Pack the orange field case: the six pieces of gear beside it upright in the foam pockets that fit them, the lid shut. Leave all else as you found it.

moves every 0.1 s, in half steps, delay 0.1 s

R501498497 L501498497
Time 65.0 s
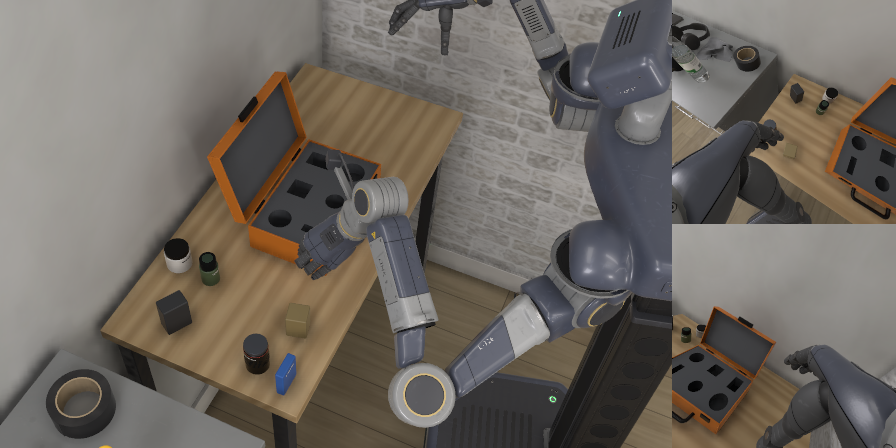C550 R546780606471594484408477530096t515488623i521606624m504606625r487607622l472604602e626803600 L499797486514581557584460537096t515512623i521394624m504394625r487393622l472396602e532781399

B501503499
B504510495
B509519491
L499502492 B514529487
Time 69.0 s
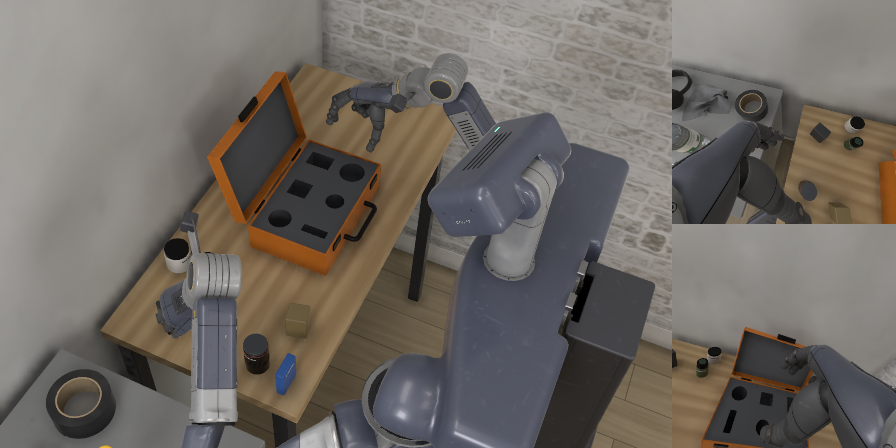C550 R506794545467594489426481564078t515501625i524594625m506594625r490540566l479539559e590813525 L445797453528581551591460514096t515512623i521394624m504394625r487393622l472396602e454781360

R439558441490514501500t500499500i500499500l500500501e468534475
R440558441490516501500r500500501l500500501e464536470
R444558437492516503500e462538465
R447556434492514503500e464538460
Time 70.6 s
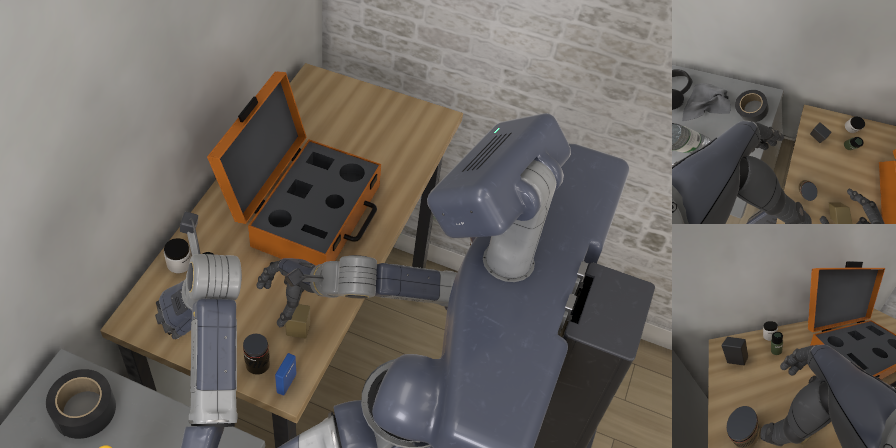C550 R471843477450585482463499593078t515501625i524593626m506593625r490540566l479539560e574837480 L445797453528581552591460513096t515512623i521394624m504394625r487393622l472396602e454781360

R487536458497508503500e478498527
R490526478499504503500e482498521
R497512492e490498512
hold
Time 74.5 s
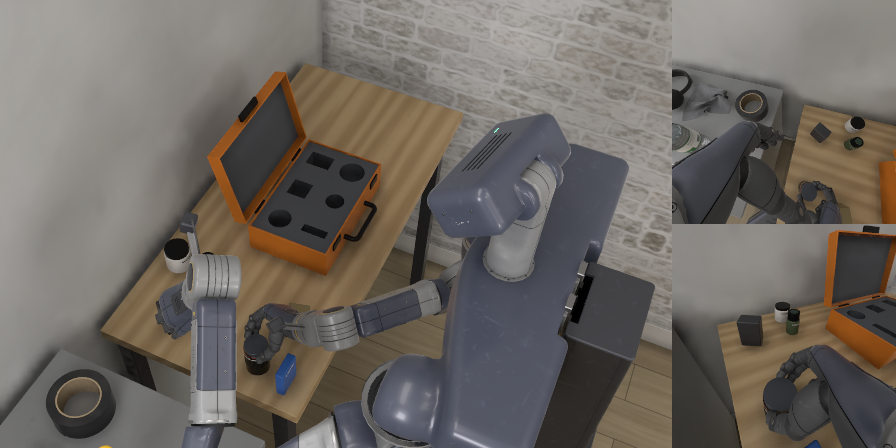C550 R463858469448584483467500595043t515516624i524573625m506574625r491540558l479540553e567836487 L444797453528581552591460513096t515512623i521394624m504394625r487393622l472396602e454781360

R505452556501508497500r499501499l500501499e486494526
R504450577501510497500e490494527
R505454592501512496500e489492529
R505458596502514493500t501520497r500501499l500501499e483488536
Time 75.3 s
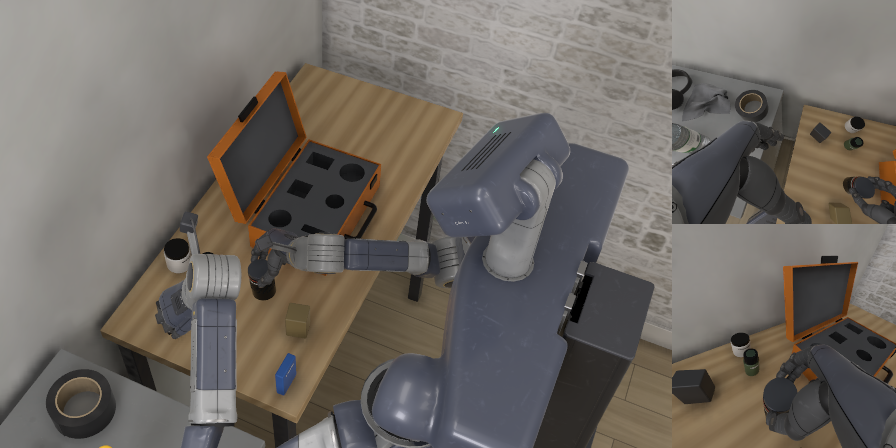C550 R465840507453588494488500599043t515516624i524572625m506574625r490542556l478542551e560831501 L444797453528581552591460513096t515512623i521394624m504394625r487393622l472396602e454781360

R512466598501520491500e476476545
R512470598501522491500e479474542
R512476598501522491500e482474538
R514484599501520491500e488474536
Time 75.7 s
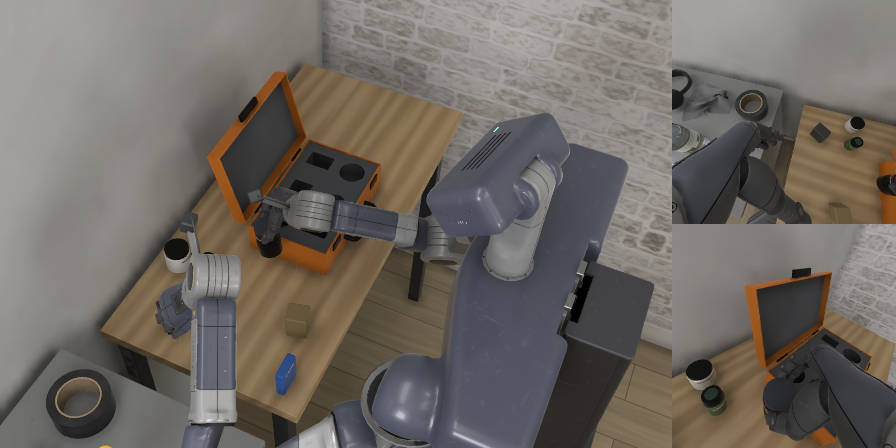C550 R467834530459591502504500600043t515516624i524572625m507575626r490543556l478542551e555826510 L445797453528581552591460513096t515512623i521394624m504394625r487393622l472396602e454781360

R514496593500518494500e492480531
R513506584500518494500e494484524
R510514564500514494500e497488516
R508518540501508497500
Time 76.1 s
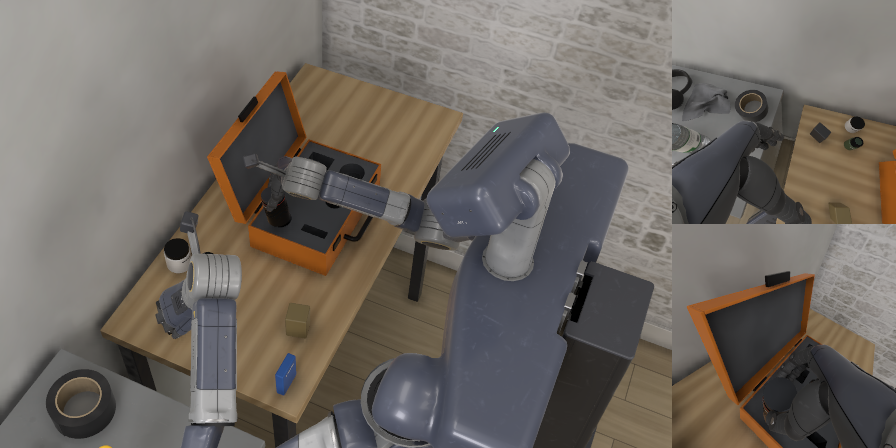C550 R470836549465594506517500599043t515516624i524572625m507575626r490543556l478542551e554822516 L445797453528581552591460514096t515512623i521394624m504394625r487393622l472396602e454781360

R504514518502504499500
R503504503
hold
hold
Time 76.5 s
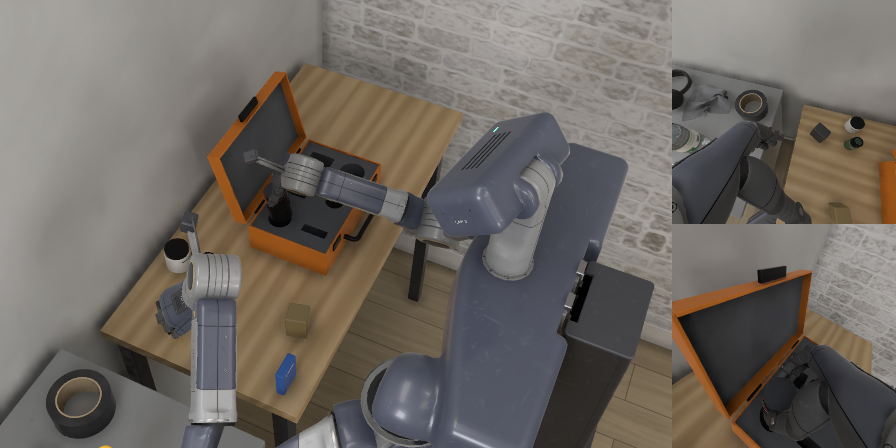C550 R470838551466594507519499598043t515516624i524572625m507575626r490543556l478542551e555822516 L445797453528581552591460513096t515512623i521394624m504394625r487393622l472396602e454781360

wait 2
Rt503521496i498490498m499490497
R503496497
hold
R501496497
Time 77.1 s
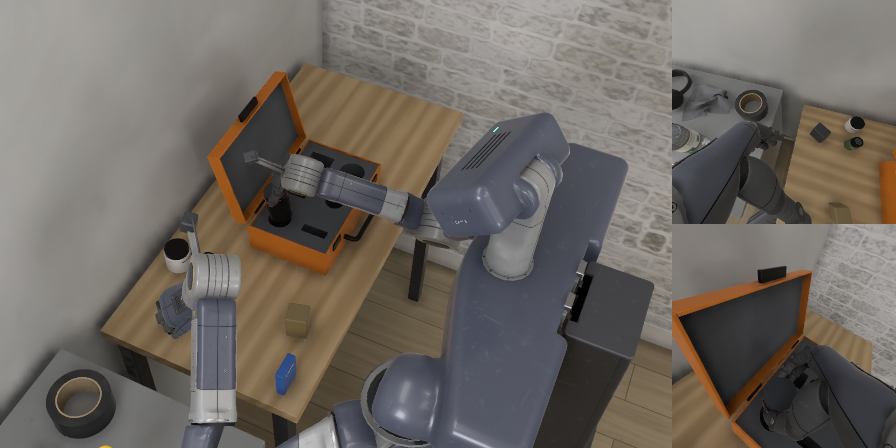C550 R470838551466594507519499598043t515516624i524573625m506575626r490543556l478542551e555822515 L445797453528581552591460513096t515512623i521394624m504394625r487393622l472396602e454781360

hold
hold
hold
R501502497501500497500
R501506496502500495500
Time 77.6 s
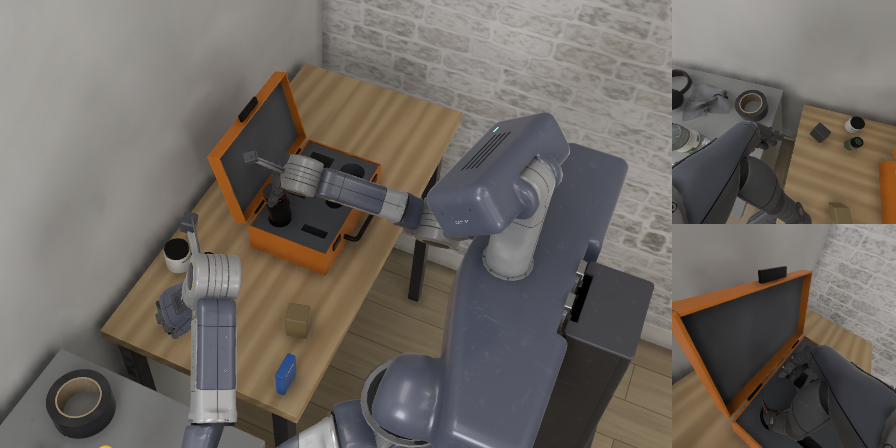C550 R470838551466594507519499598043t516516624i524573625m506574626r490543556l478542551e555822515 L445797453528581552591460513096t515512623i521394624m504394625r487393622l472396602e454781360

R501508496502500495500
R501506497
R499506498
R497504499
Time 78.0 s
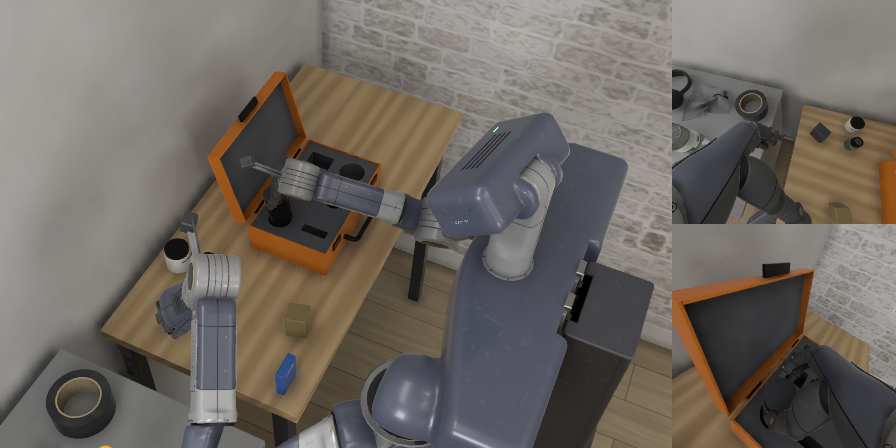C550 R470840551469595508519497598043t516516624i524573625m506574626r490543556l478542551e554822515 L445797453528581552591460513096t515512623i521394624m504394625r487393622l472396602e454781360

R496500499
R498500501501500502500
R500502500501500504500
R504504499503500508500
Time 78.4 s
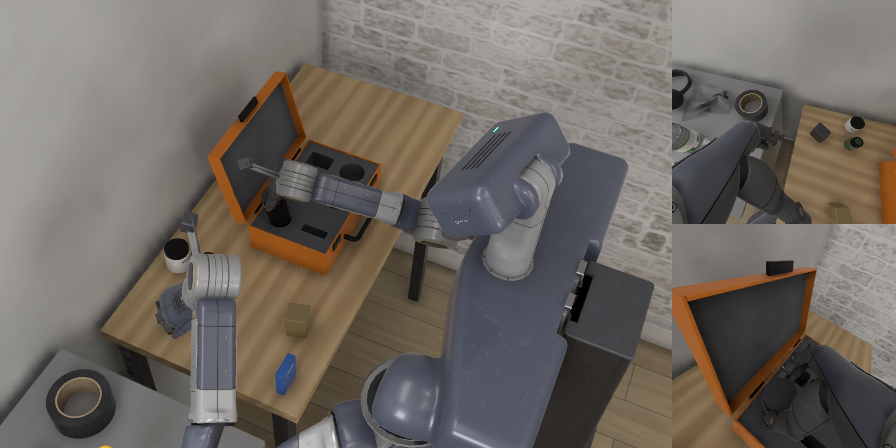C550 R469842551468594509519497598043t516516624i524573625m506574626r490543556l478542551e554822515 L445797453528581552591460513096t515512623i521394624m504394625r487393622l472396602e454781360

R508506497501500510500
R511506496501498510500
R512506498502500512500
R511506496502500512500t501520496
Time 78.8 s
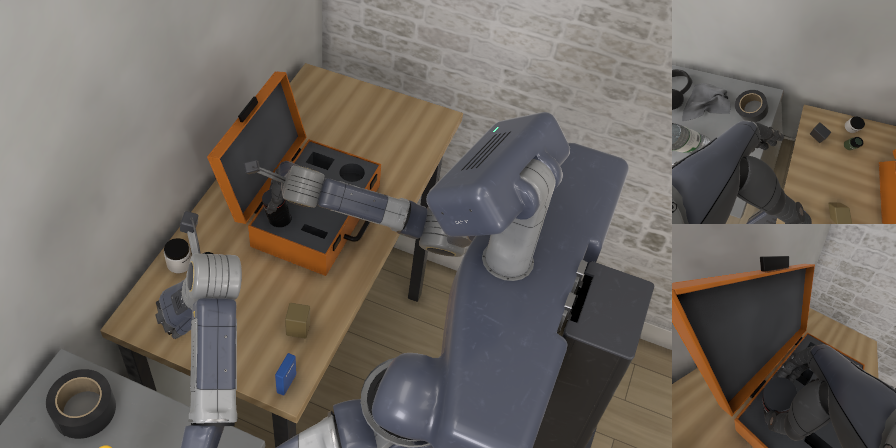C550 R470843551461592510518497598043t516516624i523573625m506574626r490543556l478542551e559826511 L445797453528581552591460513096t515512623i521394624m504394625r487393622l472396602e454781360

R509506497501500510500
R509506497503500508500
R509508497503500508500
R509508497500500506500
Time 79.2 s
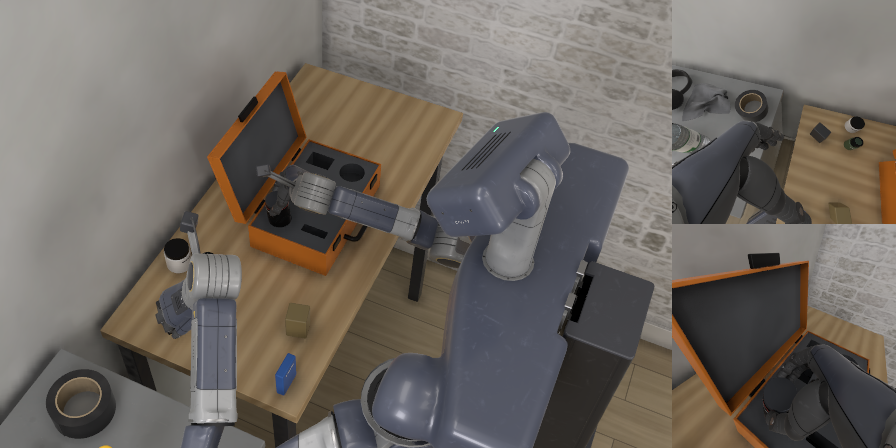C550 R471845550455588511519497598043t515516624i523573625m506574626r490543556l478542551e563829506 L445797453528581552591460513096t515512623i521394624m504394625r487393622l472396602e454781360

R508508497500500506500
R506508498
R504508499
R504508499e503500503
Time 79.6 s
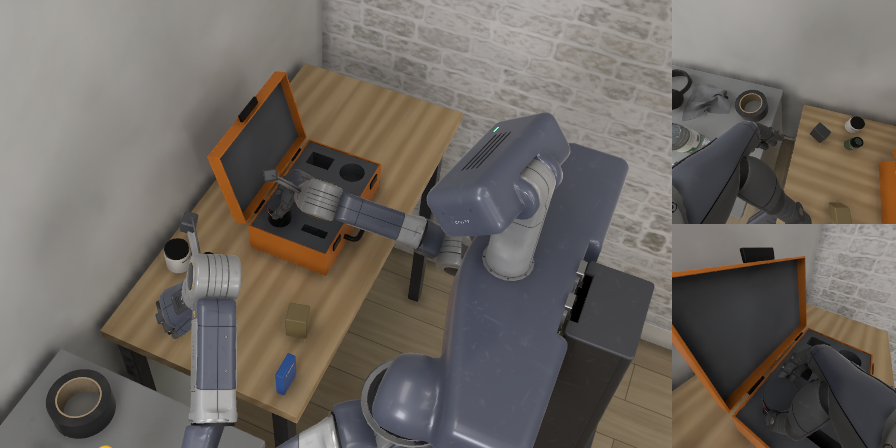C550 R472847550451587512519497598043t515516624i523573625m506574626r490543556l478542551e565831503 L445797453528581552591460513096t515512623i521394624m504394625r487393622l472396602e454781360

R504508499e504498505
R502508499
R502508499
R502506499
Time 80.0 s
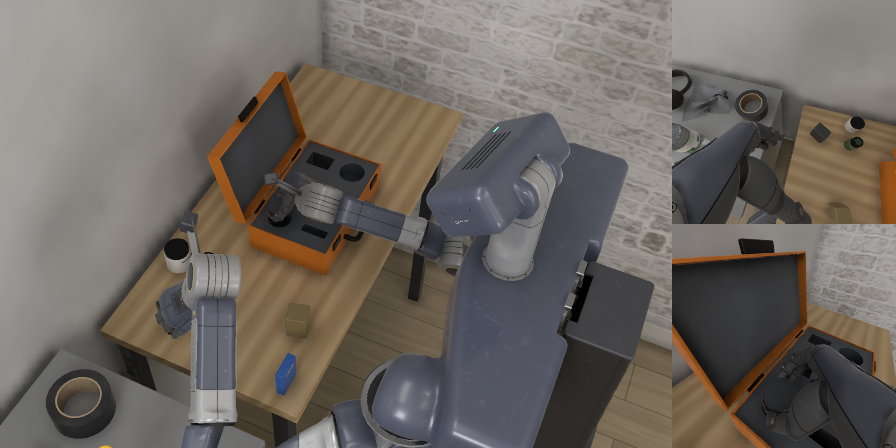C550 R472850550451587512519497598043t515516624i523573625m506574626r490543556l478542551e566831503 L445797453528581552591460513096t515512623i521394624m504394625r487393622l472396602e454781360

R504506499
R504508499
R502508499
R501508497
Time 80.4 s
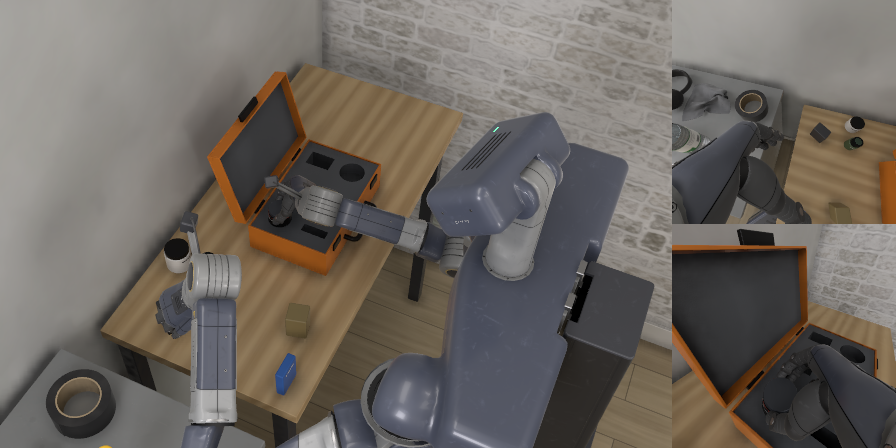C550 R472852550451587512519497598043t515516624i523573625m506574626r490543556l478542551e567831502 L445797453528581552591460513096t515512623i521394624m504394625r487393622l472396602e454781360

R501508497
R504506499
R504502499
hold
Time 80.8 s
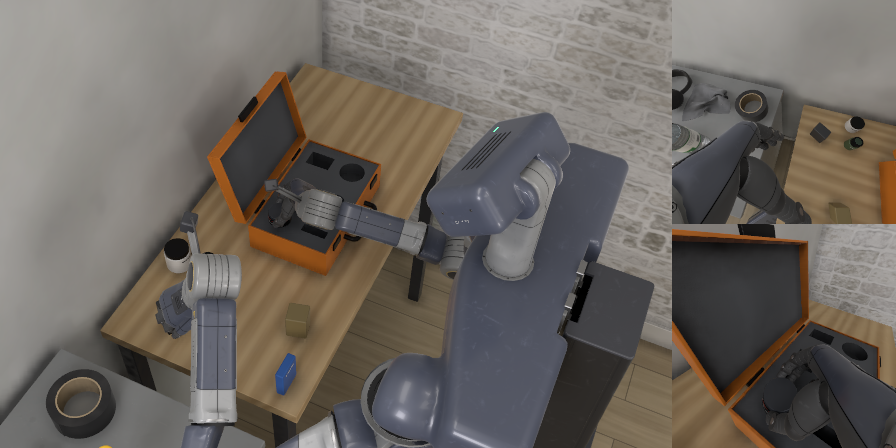C550 R472854550452587512519497598043t515516624i523573625m506574626r490543556l478542551e567832502 L445797453528581552591460513096t515512623i521394624m504394625r487393622l472396602e454781360

hold
R502494499t500513498i499493499m500493498
R502490499t500503500i500498500m500498500
R501482497t500499500i500501500m500501500
R501474497t500498500i500503500m500503500
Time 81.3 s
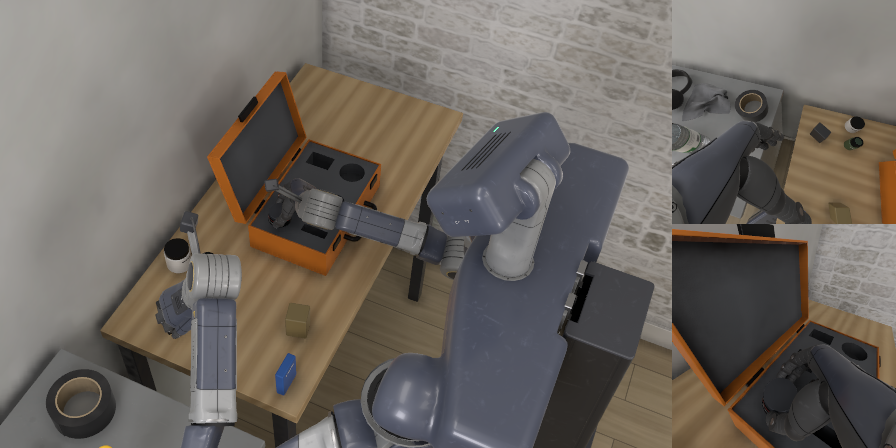C550 R472853550452587512519497598045t515514625i524573626m506575626r490543556l478542551e567831502 L445797453528581552591460513096t515512623i521394624m504394625r487393622l472396602e454781360

R502460499t501497500i500504500m500504500
R504452494t500493500i500510500m500509500r500498502l500499502
R513456466t500488500i500515500m500514500r500499504l501498503
R523468434501500502500t500491500m500511499r500497504l501498506e508510482
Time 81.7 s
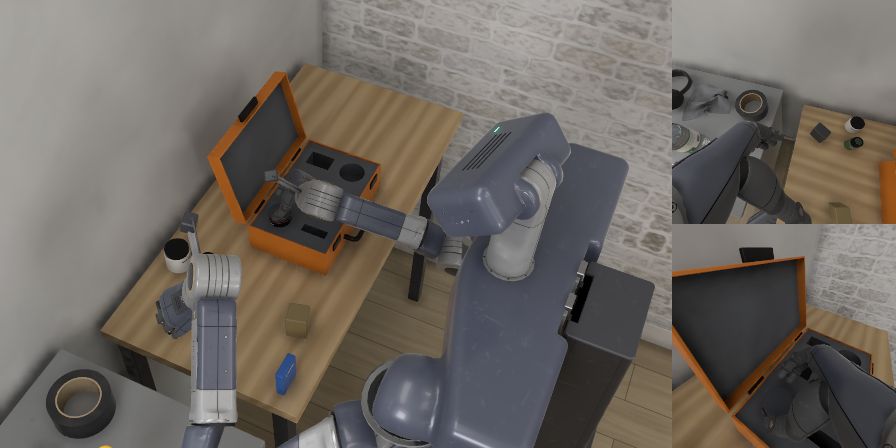C550 R473844549451587512519497598057t515509625i524581626m506582626r490542557l478541552e565831503 L445797453528581552591460513096t515512623i521394624m504394625r487393622l472396602e454781360

R529482415t500495500r500499505l500499503
R530496406499500503500t500499500r500500504
R529506403r500500504l500500502
R530512404499500503500r500500502
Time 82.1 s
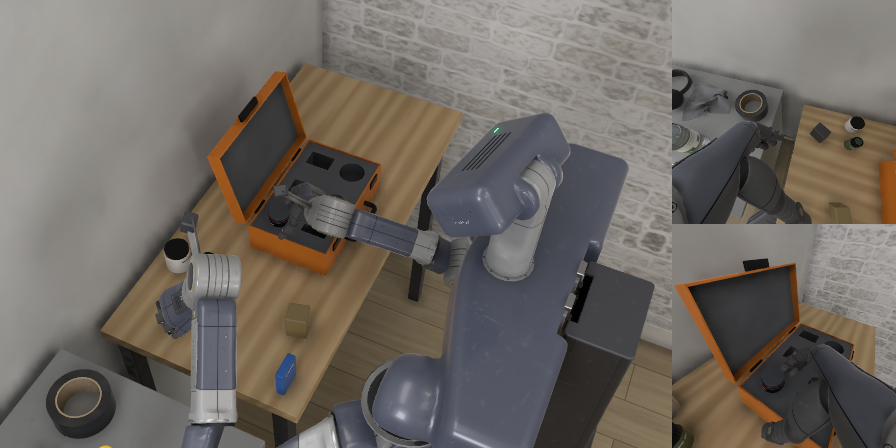C550 R479841530450586512519498598073t515502625i524590626m506591625r490541563l478540556e570835491 L445797453528581552591460513096t515512623i521394624m504394625r487393622l472396602e454781360

R530516404499500503500r500500502
R528518405499500503500r500500502l501500502
R528520405499500503500
R526522408499500503500
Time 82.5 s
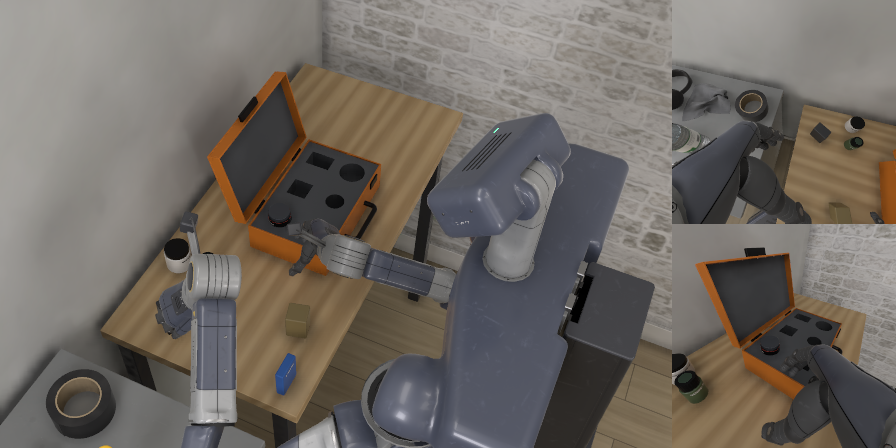C550 R484845509448585511519499598073t515502625i524590626m506591625r490541566l479540559e577837467 L445797453528581552591460513096t515512623i521394624m504394625r487393622l472396602e454781360

R525524415499500503500e543478402
R521526427
R512526449
R504522469499500503500
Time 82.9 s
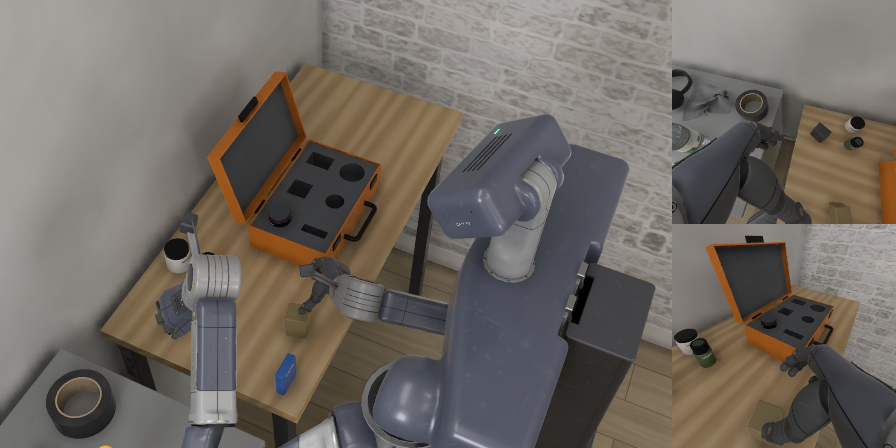C550 R489850491447584511519500598073t515502625i524590626m506591625r490541566l479540559e585833451 L445797452528581552591460513096t515512623i521394624m504394625r487393622l472396602e454781360

R502512487
R503504497
hold
hold
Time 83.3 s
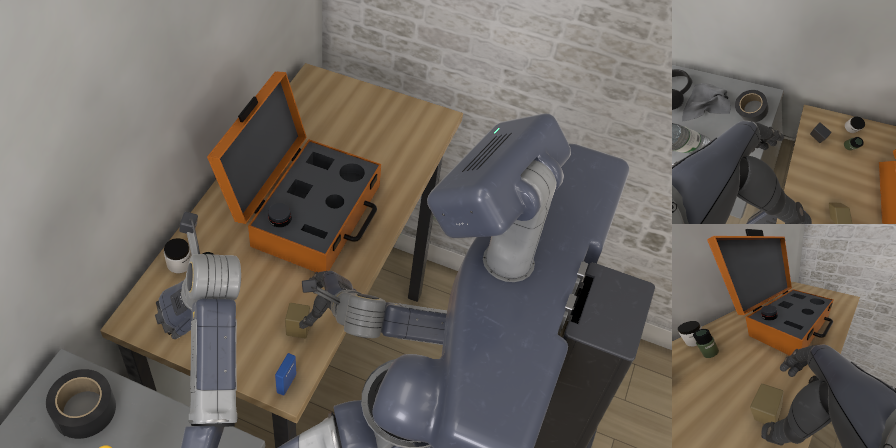C550 R489853488447584510519500598073t515502625i524590626m506591625r490541566l479540559e587832450 L445797453528581552591460513096t515512623i521394624m504394625r487393622l472396602e454781360

hold
hold
hold
R501500504
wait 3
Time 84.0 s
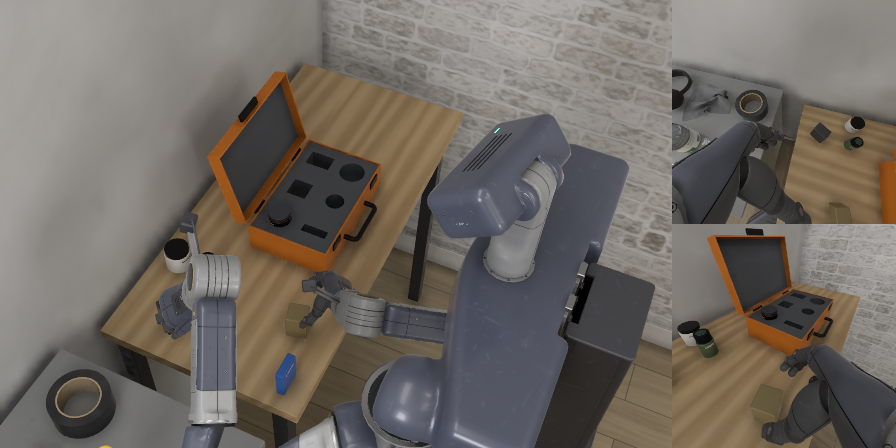C550 R489853488447584510519500598073t515502625i524590626m506591625r490541566l479540559e586832450 L445797453528581552591460513096t515512623i521394624m504394625r487393622l472396602e454781360

R494514502t500504500i500496500m500495500
R486528503
R482534504t500504500m500495500
R484532504t500504500i500496500m501495500
